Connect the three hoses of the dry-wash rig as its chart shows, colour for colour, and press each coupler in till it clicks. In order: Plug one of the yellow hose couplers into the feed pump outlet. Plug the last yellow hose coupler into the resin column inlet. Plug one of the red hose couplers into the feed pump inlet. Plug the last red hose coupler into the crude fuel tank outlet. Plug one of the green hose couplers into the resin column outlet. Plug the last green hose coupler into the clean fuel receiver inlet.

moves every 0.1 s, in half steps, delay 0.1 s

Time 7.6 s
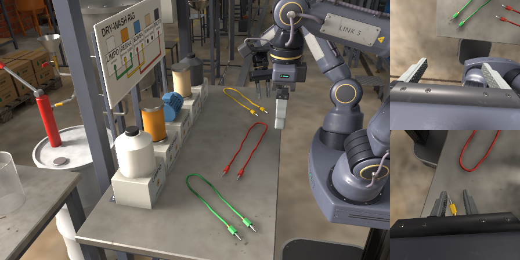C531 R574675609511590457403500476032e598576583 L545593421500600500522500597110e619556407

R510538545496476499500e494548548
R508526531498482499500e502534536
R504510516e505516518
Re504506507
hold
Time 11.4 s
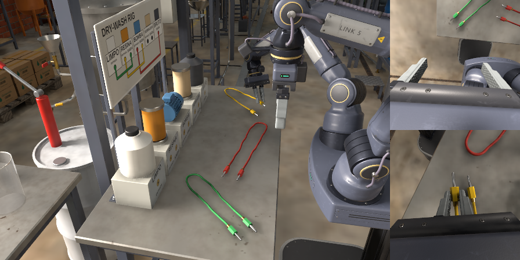C531 R571682615514588455404500472016e603584593 L545593421500600500522500597110e619556407

hold
hold
hold
R486498490502504501500
R468498480502506501500
R442498469499510502500
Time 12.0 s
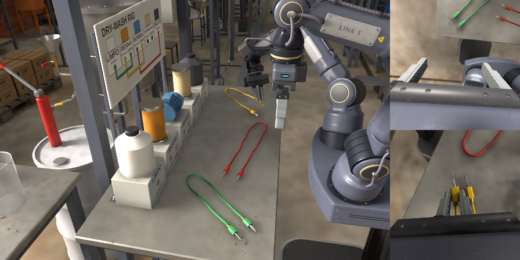C531 R569682614513588455404500474016e602583593 L545593421500600500522500597110e619556407

R422496459499516502500
R411496449500522500500
R406496444500528500500
R404496443502532501500
R412496445501534502500
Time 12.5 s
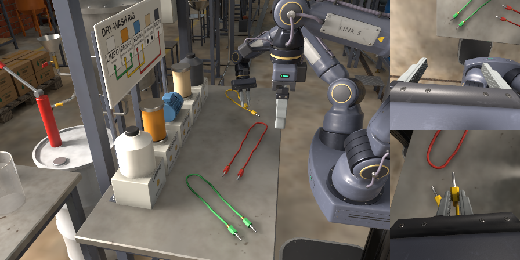C531 R549681603505588453401500489016e596585590 L545593421500600500522500597110e619556407

R420496446499538502500
R434496454500538500500
R444496457500538500500
R451496461499536502500e486486475
R457496463499538502500e491484474
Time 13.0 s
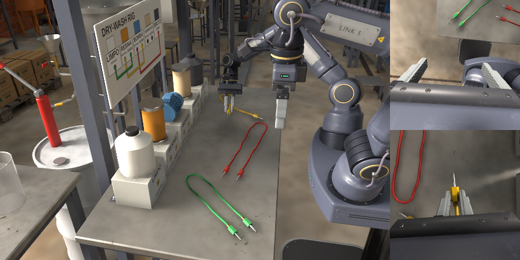C531 R528681589488588454403500526016e590583583 L545593421500600500522500597110e619556407

R462496466500538500500
R469498470502536501500
R473498471502536501500
R479498473500536500500
R481496474499538502500
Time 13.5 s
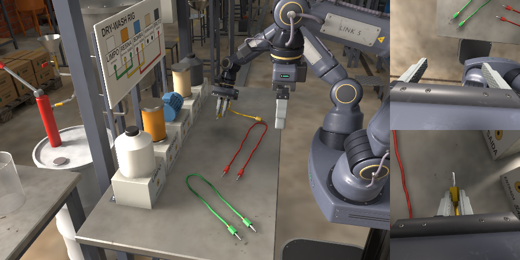C531 R518681581474588461417500556016e589579577 L545593421500600500522500597110e619556407

R482496474499538502500
R486498475500538500500
R488498478500536500500
R490498478500536500500
R492498479500538500500
